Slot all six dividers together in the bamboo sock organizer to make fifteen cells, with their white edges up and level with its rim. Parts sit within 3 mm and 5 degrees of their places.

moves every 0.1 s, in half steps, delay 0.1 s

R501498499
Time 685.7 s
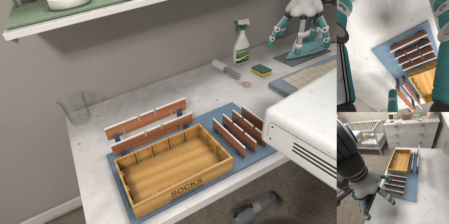C537 R605587452500600500416500446158t500410647i585472647m553573647r447573647l415472647e599456377

Ri502499499l498499499
Ri510497495l490497495
Ri519494489l481494489
Ri518494489l482494489
Ri516495489l484495489
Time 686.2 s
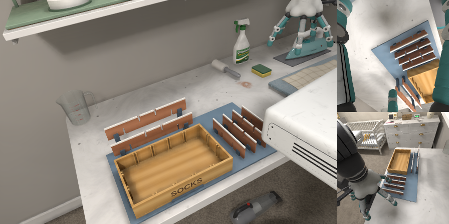C537 R605587452500600500416500446158t500410647i601467638m553573647r447573647l399467638e599456377

Ri512496491l488496491
Ri507498494l493498494
Ri504499496l496499496
hold
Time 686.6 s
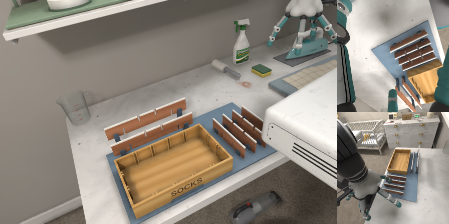C537 R605587452500600500416500446158t500410647i611464630m553573647r447573647l389464630e599456377

R491510492t500504500m498497500r502497500
R475526484500502500500t500507500m496494500r504494500
R459542478500504500500t500510500m494492500r506492500
R445556471500504500500t500510500m494492500r506492500
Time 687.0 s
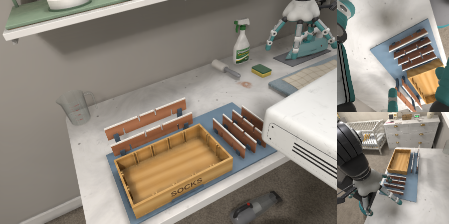C537 R600593449500600500415500448150t500417647i613464629m549567647r451567647l387464629e597457379

R438562467500504500500t500509500m494492500r506492500
R438564467501504501500t500507500m494491500r506491500
R438564467501506501500t500505500m494491500r506491500
R440564465t500505500m494491500r506491500
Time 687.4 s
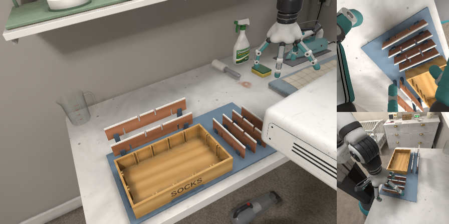C537 R586607442500600500413500451126t500427647i613464629m541556647r459556647l387464629e591461385

R440564465501504501500t500506500m493491500r507491500
R438564467501506501500t500507500m493491500r507491500
R438564467t500508500m493491500r507491500
R440562468500504500500t500508500m493491500r507491500
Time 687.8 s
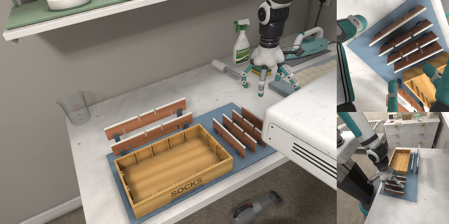C537 R572622435500600500411500454103t500435647i613464629m534546647r466546647l387464629e582467393

R451552472t500508500m493491500r507491500
R464538478501502501500t500508500m493491500r507491500
R480520486t500509500m493490500r507490500
R495506494500502503500t500510500m493490500r507490500
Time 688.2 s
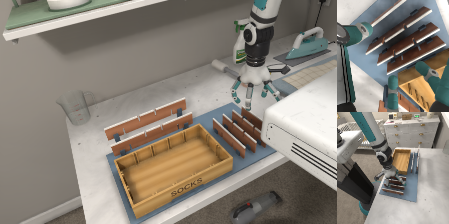C537 R563631430501600500410501456079t500445647i613464629m526535647r474535647l387464629e575473398

Rt500510500m493490500r507490500
Rt500511500m493490500r507490500
Rt500511499m493490499r507490499
Rt500511499m493490499r507490499
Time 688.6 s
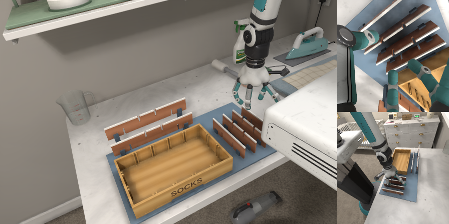C537 R563631430500600500410500456051t500459647i613464629m518524647r482524647l387464629e575473398

Rt500511500m496495500r504495500
Rt500511500m497496500r503496500
Rt500511500m498497500r502497500
Rt500511500
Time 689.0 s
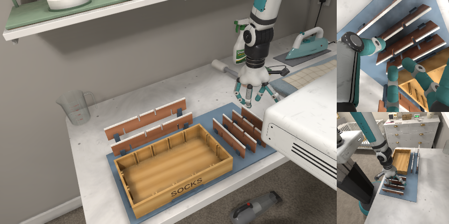C537 R563631430500600500410500456032t500472647i613464629m513518647r487518647l387464629e575473398

Rt500505497i500500501m496494497r504494497l500500501
Rt500501500m500499500r500499500
Rt500501500
R503508497t500505498i498501502m498497498r502497498l502501502e499510499
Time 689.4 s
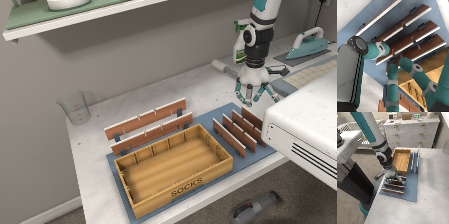C537 R563631430500600500410500456024t500477646i613463629m511515646r489515646l387463629e575473398

R503526497t500514493i496501503m492490494r508490494l504501503e499528499
R501540499t500501501i500500499m501502501r500502501l500500499e499542501
R500548500t500500501i500499500m499500500r501500500l500499500e497548505
R501548499t500493505i503499498m504507504r495507504l497499498e495548507
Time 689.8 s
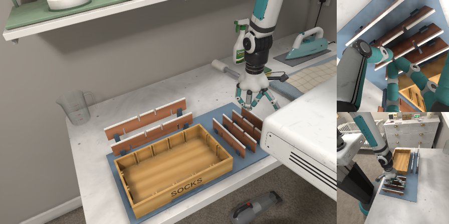C537 R563638430500600500410500456013t500485644i610464631m509511644r492511644l390464631e575478398

R503540500r497504502e499542501
R503536500e500538497
R501528499e502532490
Re501518492
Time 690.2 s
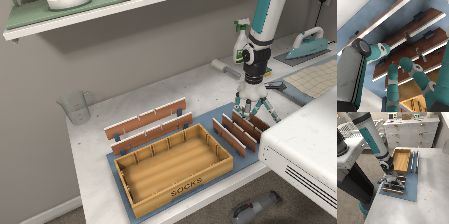C537 R563649430500600500410500456024t500480647i612464630m511516647r488516647l388464630e575490398

R501500499m501500500
hold
hold
hold
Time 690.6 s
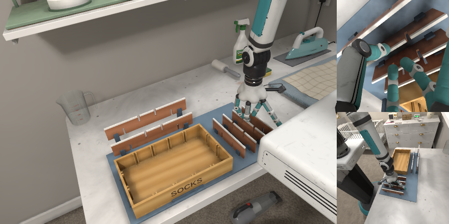C537 R563649430500600500410500456025t500480647i612464630m512516647r488516647l388464630e575490398

R501524499
R501548499
R500550500
R500538500501500499500
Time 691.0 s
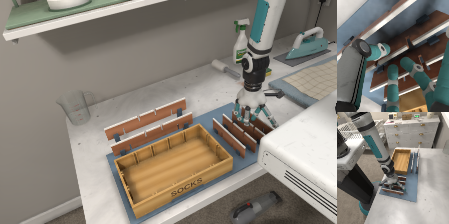C537 R563656430500600500410500456025t500480647i612464630m512516647r488516647l388464630e574494402

R503520497
hold
hold
Rt500503500m498498500r501498500
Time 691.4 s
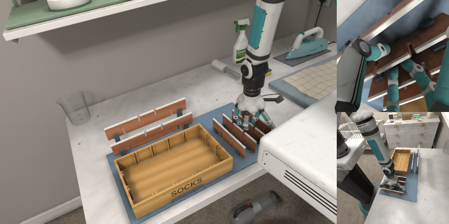C537 R563659430500600500410501456025t500480647i612464630m512516647r488516647l388464630e572498405

Rt500506500m496496500r503496500
Rm496495500
Rt500506500m496495500r503495500
Rt500506500m496495500r503495500
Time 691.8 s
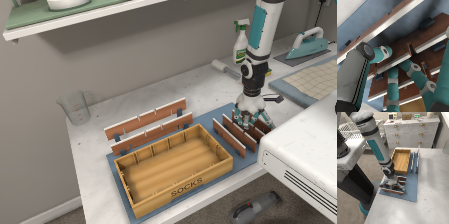C537 R563659430500600500410501456014t500486647i612464630m508512647r491513647l388464630e572498405

Rt500506499m496495499r503495499
Rt500506499m496494499r504495499
Rt500506499m496493501r504495499
Rt500501499m499498499r502499499
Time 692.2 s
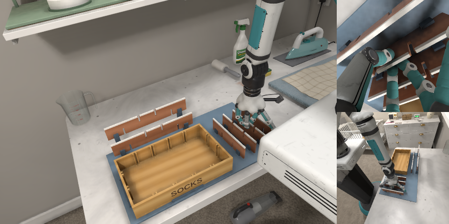C537 R563659430500600500410501456005t500491648i612464630m506508649r493509648l388464630e572498405

Rt500509493i499500500m493491492r506493494l501500500
Rt500518486i497501503m488484484r511487488l503501503
Rt500524483i494502505m485481482r514483485l506502505
Ri494502505m486482484r513484486l506502505
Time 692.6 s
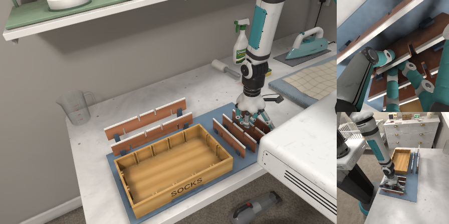C537 R563660430500600500410501456002t500492646i608465634m505507647r494507646l392465634e572498405

R500496500i494502505l506502505
R500478500i494502505l506502505
R501458499t500521485
R503436497
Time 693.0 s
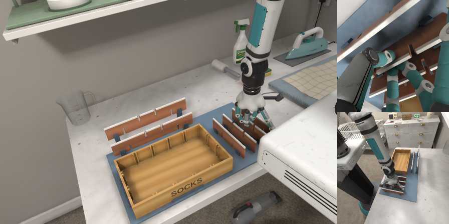C537 R563655430500600501410501456001t500492646i601467639m505507647r494507646l399467639e573495402

R500418497
R484416491
R464426481
R441452467497500500500
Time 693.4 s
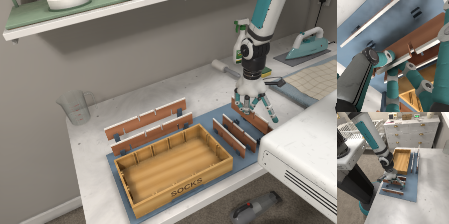C537 R559638428500600501410501456001t500492646i600467640m505507647r494507646l400467640e576483388

R423478459496500498500
R415494455496500498500
R415498455
R415498455496500501500
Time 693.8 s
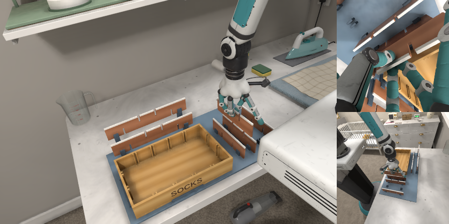C537 R541635419502600499410501456001t500492646i600467640m505507647r494507646l400467640e567481382

R415498455
R415500455497500500500
R416502454497500500500
R418504455496500501500m486481483
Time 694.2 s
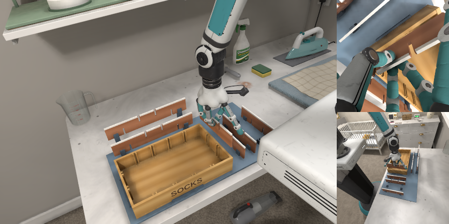C537 R522635408503600497410501456001t500492646i600467640m505507647r494507646l400467640e556484377

R424508460496500501500
R448518471
R473524484499500501500
R492516494499500501500
